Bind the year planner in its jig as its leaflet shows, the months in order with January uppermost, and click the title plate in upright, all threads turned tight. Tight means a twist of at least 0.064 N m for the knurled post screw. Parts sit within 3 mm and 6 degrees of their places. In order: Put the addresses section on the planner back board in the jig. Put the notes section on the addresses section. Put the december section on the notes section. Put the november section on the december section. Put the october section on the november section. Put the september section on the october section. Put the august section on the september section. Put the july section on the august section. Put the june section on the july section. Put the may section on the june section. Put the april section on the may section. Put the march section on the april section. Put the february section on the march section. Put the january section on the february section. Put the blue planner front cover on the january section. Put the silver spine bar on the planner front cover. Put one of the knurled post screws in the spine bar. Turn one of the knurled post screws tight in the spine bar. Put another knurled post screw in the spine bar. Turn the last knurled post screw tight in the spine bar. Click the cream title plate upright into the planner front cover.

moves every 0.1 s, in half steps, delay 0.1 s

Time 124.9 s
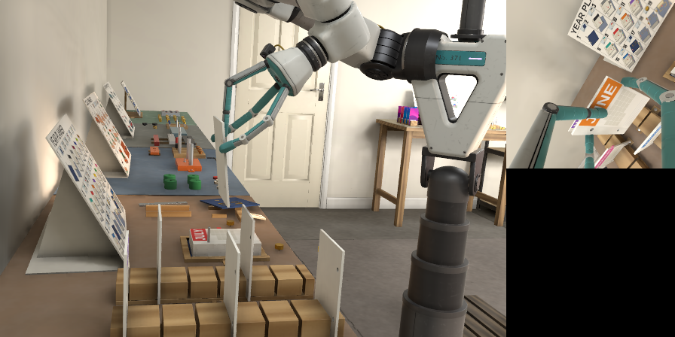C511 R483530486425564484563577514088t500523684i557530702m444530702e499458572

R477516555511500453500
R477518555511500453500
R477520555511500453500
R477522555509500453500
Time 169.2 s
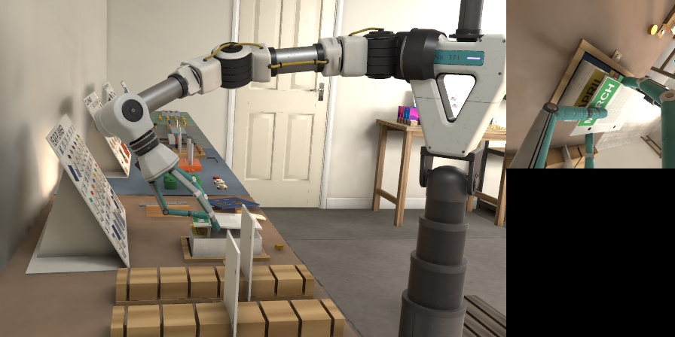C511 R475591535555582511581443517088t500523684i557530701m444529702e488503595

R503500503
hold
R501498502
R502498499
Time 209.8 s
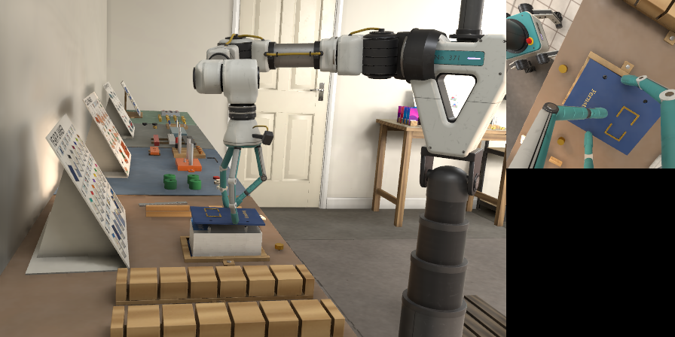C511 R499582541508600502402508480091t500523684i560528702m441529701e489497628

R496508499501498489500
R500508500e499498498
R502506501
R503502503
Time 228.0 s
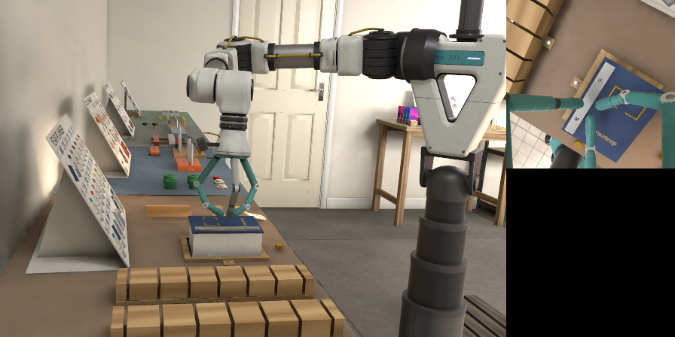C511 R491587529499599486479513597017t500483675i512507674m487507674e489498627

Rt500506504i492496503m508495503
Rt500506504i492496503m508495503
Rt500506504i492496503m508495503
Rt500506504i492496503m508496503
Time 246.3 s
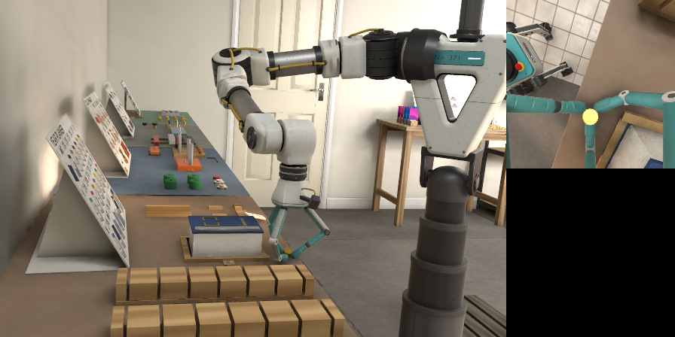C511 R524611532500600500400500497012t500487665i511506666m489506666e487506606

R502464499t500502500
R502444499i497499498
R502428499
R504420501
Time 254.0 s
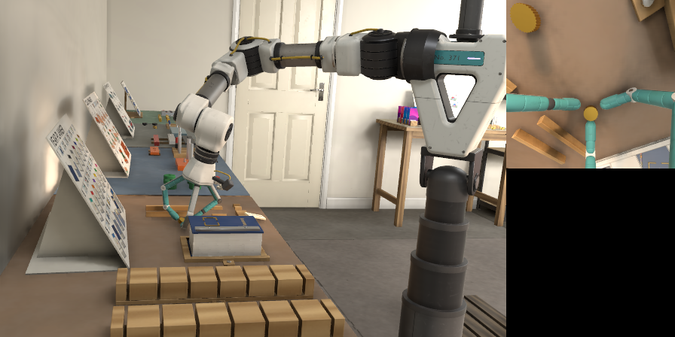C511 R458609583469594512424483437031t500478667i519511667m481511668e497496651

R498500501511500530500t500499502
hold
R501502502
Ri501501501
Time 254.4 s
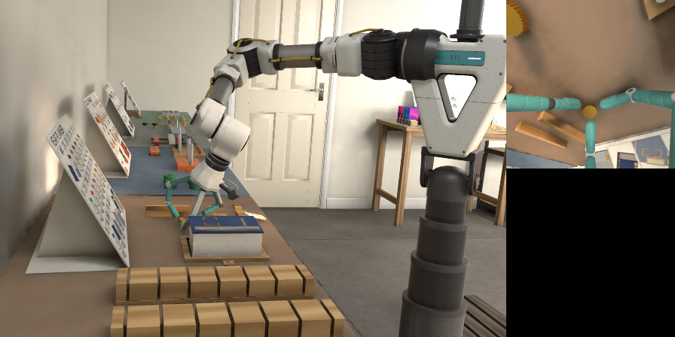C511 R457609583455588517427475436030t500478667i518511667m481511668e495498647

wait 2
Rt500504501i496498501m505497500
hold
Rt500505500i496497500
Rt500505500i496497500m505497500
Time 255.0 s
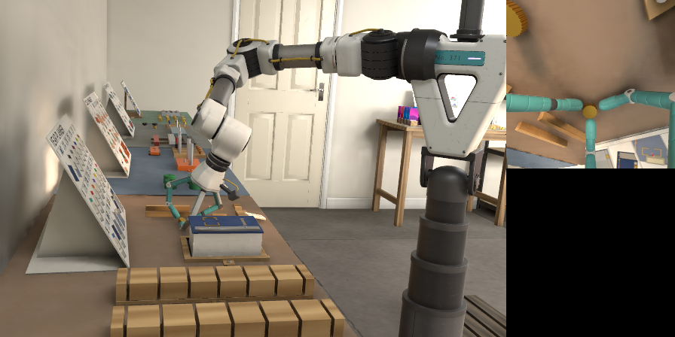C511 R457609583455587517427475436023t500482668i515510667m485509668e495498647

Rt500505500i496497500
Rt500499500i496497500m500500499
Rt500501499i499498499m503498498
Rt500504497i496497497m506497496
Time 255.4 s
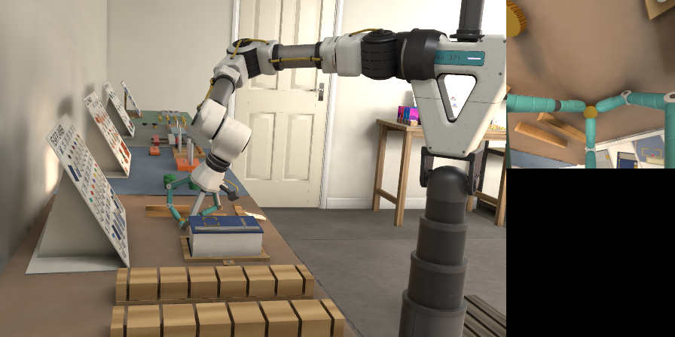C511 R456609583454587517427475436017t500485668i512508668m487507668e495498647

Ri497498498
hold
Rt500502499i499498499m503498498
Rt500503499i498498499
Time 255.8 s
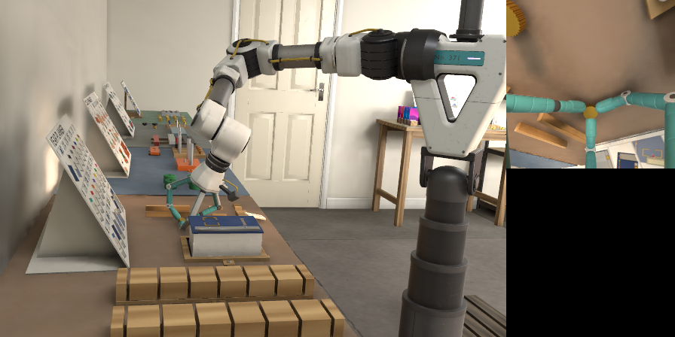C511 R456609583455587518427475436016t500486667i512508667m488507667e495498647

Rm504497498
Ri497497499m505497498
hold
R502490501
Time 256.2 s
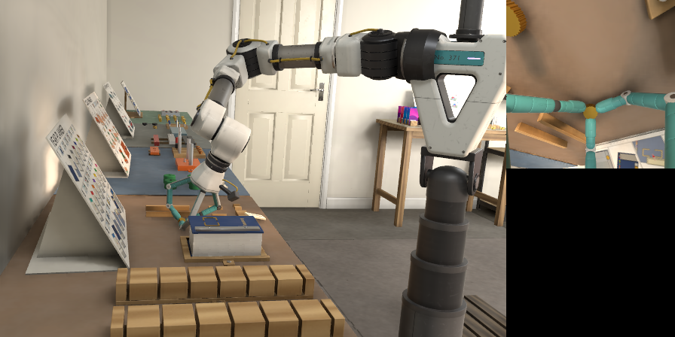C511 R456609584455587518427475436016t500486667i512508666m488507667e495498647

R502480501
R502458499m503497499
R502438499t500502499i497498499m502498499
R502426499
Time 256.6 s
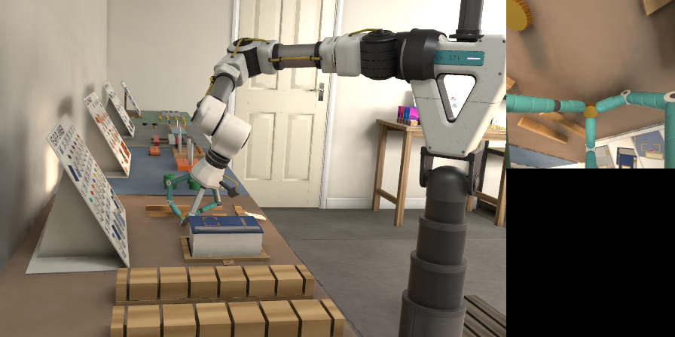C511 R456605584455587518427475436016t500485667i512507667m488507667e495498648

R502422499
R504420499i497499498
R507420496501498498500
R522426476500494494500
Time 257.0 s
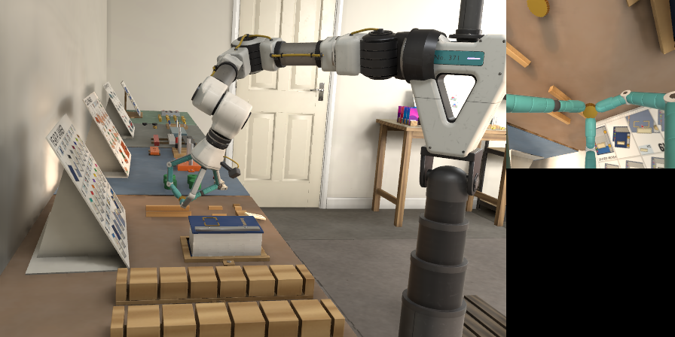C511 R456593583455587517427475436016t500485667i512508667m488507668e497495652

R542440454500488485500
R561458427498482480500
R575476410497476476500
R583488401496474472500
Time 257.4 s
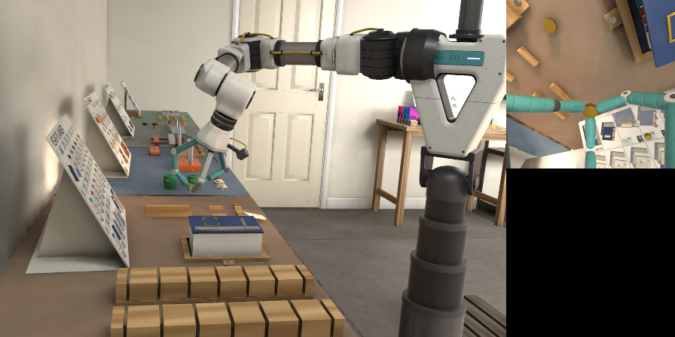C511 R463584575461591514430480431016t500485667i512508667m487507668e497494652

R584494399496474472500e473506439
R584496399495474470500e474502435
R583494397496472472500e475504426
R583494397495472470500
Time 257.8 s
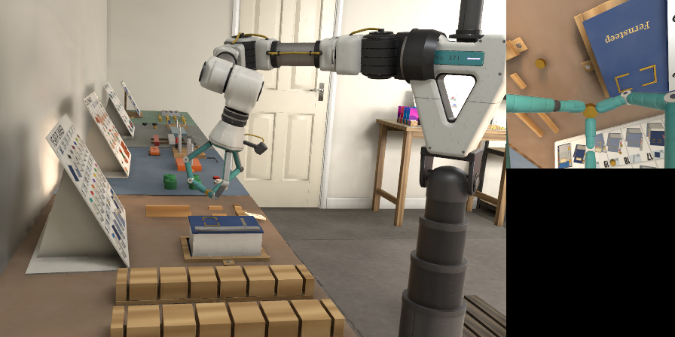C511 R478584558475597506439489421016t500485667i512508667m487507668e493495641

R585496396495472470500
R584498399495474470500
R581500402496474472500
R567510419497478478500
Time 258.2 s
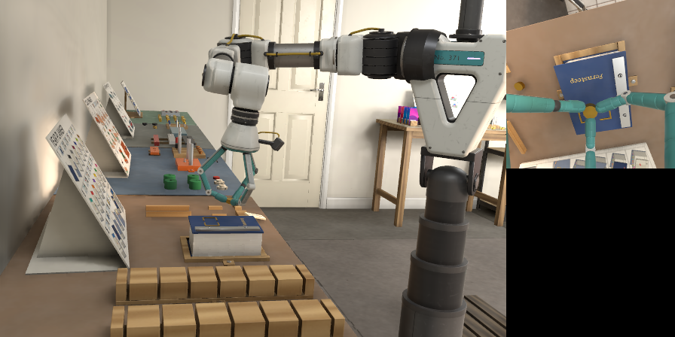C511 R492584540491600502451497413016t500485667i512508667m487507668e489497628

R551522440497484482500
R532522467
hold
R507502496i498498499
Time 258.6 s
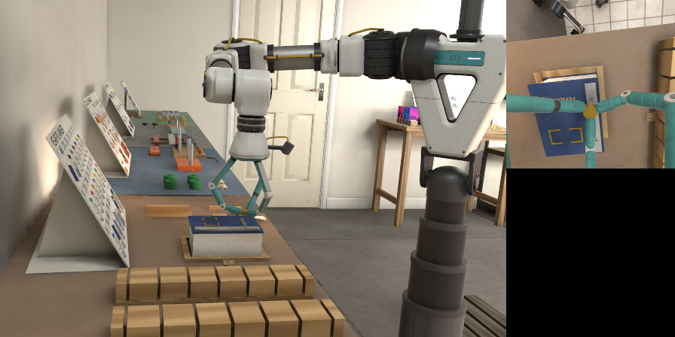C511 R501587530500600500459500409016t500485667i512508667m487507668e487500617

hold
hold
hold
R502506501
R502514501
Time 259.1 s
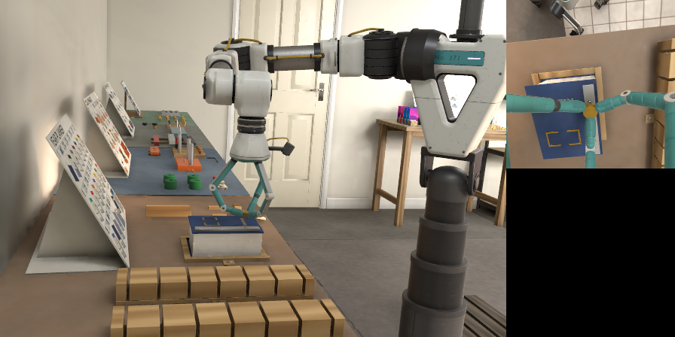C511 R501587530500600499459500409016t500485667i512507667m487507668e487500617

R502520499
R502520499
R502516499
R502512499
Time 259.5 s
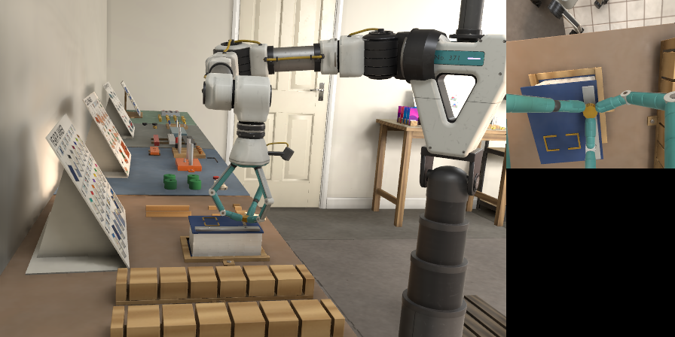C511 R501590530500600500459500409016t500485667i512507667m487507668e487501616

R502508499
R502504501
R502502501
R502502501
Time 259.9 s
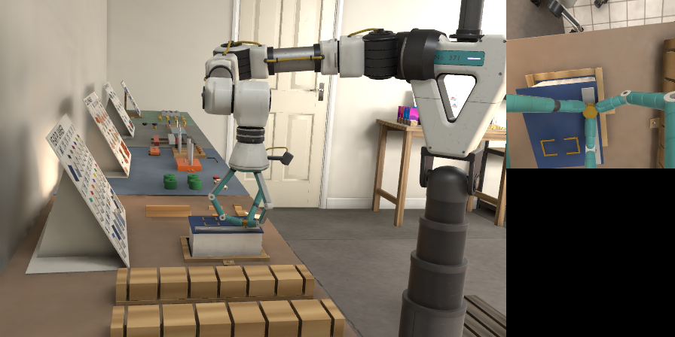C511 R501593530500600500459500409016t500485667i512507667m487507668e487502616

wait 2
Rt500504498m503497499
Ri497498499
Rm504497499
Rt500504498m504497498
R502500499500524500500
R502500499500568500500e500498500
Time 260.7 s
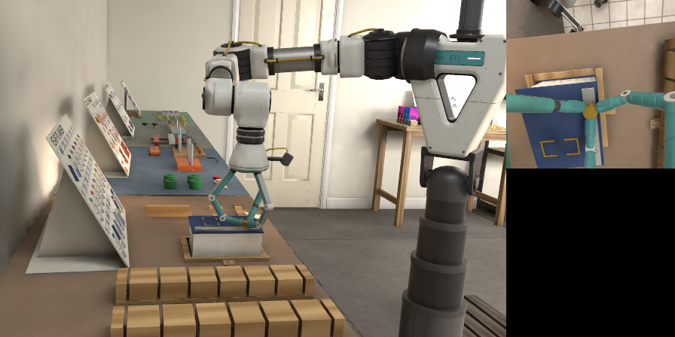C511 R501593530500600499459499409016t500485667i512507667m488506667e487502616

R502500501502608499500
R504498501502634499500
R504498501502642499500
R504500499501646502500
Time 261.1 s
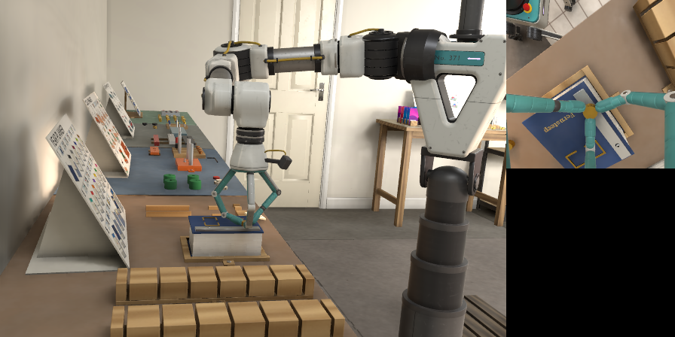C511 R501593530501600500415500448016t500485667i512507667m488507667e487502616

R504500499501646502500e501502502
R504498499501646502500
R504498499500644500500
R504498499500644500500
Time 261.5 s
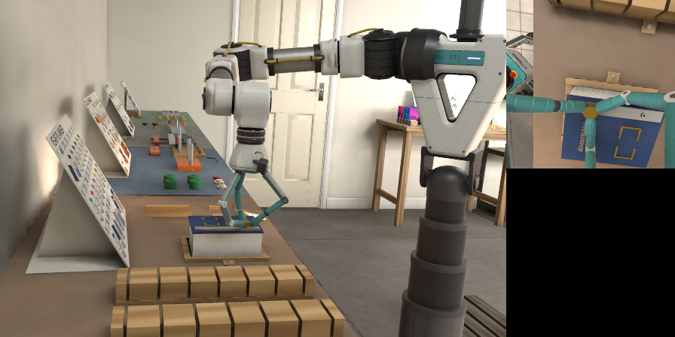C511 R501593530500600500404500528016t500485667i512507666m488507667e487502616

R502498499500644500500
R502498499500646500500e501502502
R502498499500646500500
R504498499500646500500
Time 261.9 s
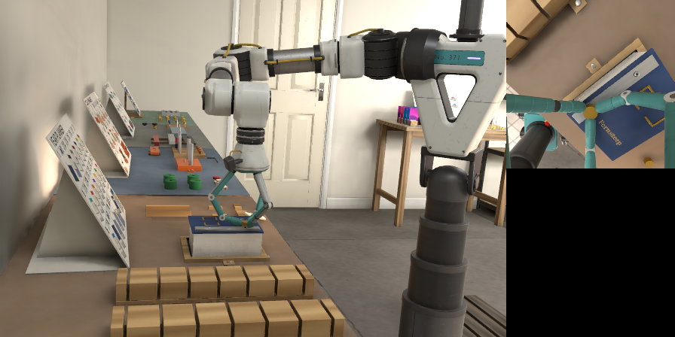C511 R501593530500600500456500590016t500486667i512507666m488507667e488503616

R504498499500620500500
R502498499501576502500
hold
hold
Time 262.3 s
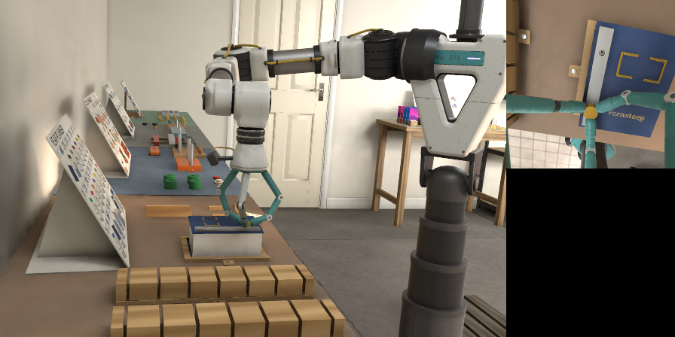C511 R501593530500600499517501599016t500486667i512508667m488507667e488504617

hold
hold
R502500499500546500500i496497498
R502500499500592500500
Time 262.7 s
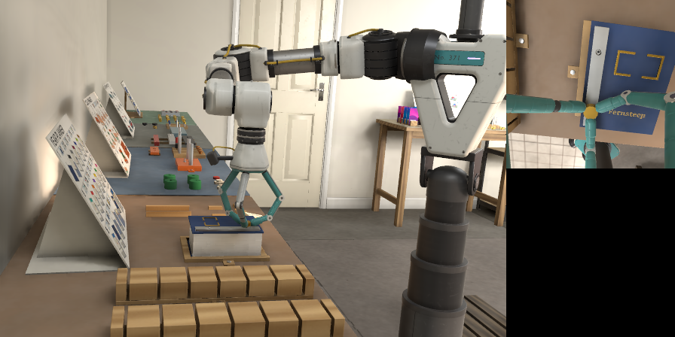C511 R501593530500600500521501598016t500486667i512508667m488507667e488504616

R502498499500626500500e501502502
R502498499500640500500
R502498499500644500500
R502498499500644500500
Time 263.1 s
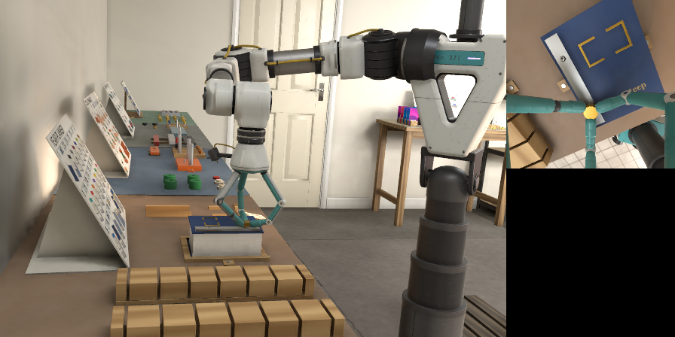C511 R501593530500600499579501562016t500486667i512508666m488507667e488504616

R502498499500644500500e501502502
R502498499502646499500
R502498499500646500500
R502498499500638500500
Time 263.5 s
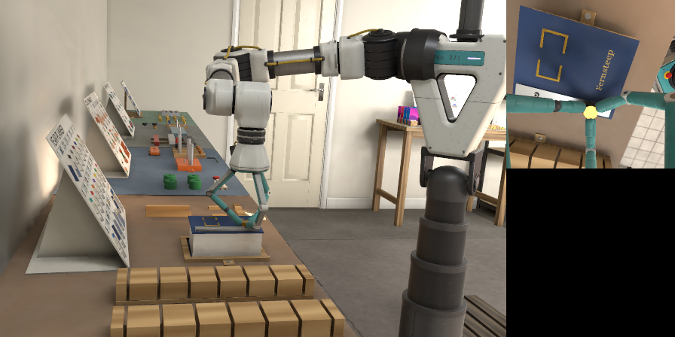C511 R501593530500600500599500484016t500486667i512507667m488507667e488505617

R502498499500598500500
R502498501500554500500
hold
hold
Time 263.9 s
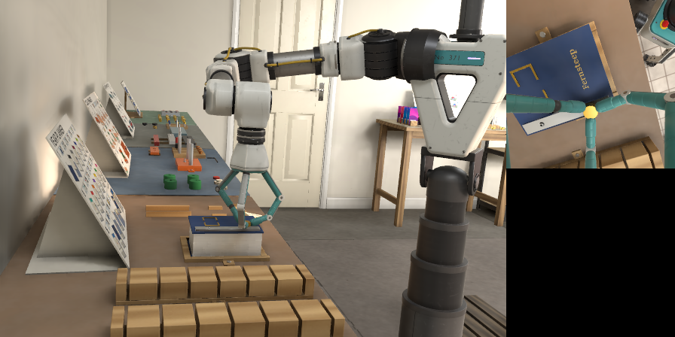C511 R501593530500600500577500436016t500486667i512507667m488507667e488506617

Rt500502499i497499499m502497499
hold
Rt500501500i498499500m501499500
Rt500501500i500499500m501500500
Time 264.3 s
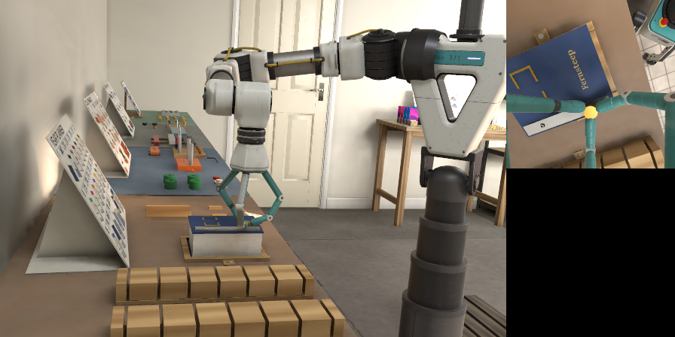C511 R501593530500600500576500435016t500485667i512508667m488507667e488506617

Rt500499500i501500500m500501500
Rt500498500i502501500m499501500
Ri502501500m498501500
Rt500497500i502501500m497501500
Rt500498500
R504498499i501501500m498501500
R504498499500478500500i501501500
R504498499500436500500
